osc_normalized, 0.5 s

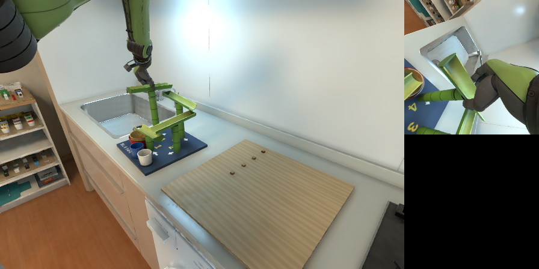R 603 -442 270, 17 -40 -90, 93 36 1, 36, tips 16 22 124, 22 72 125, 4 75 125, -12 69 122. Base. Camera -354 -340 532, 83 -29 -48, -35 -94 -3

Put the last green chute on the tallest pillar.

[0.002, -0.003, -0.020, -0.008, 0.013, -0.004, 0.55, -0.015, -0.128, 0.057, 0.005, 0.076, 0.029, -0.002, 0.047, 0.021, 0.000, 0.000, 0.000, 0.000, 0.000, 0.000]
